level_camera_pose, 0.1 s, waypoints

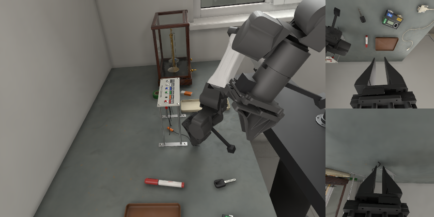R 60 648 654, -48 78 41, -64 1 -77, 16. L 154 355 378, -50 87 -4, 9 1 -100, 25. Camera 1445, -6 58 81, 99 11 0
R515662413452578541436501423016 L538589344450587496509501400025

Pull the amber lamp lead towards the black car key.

R515663414451577541436500423016
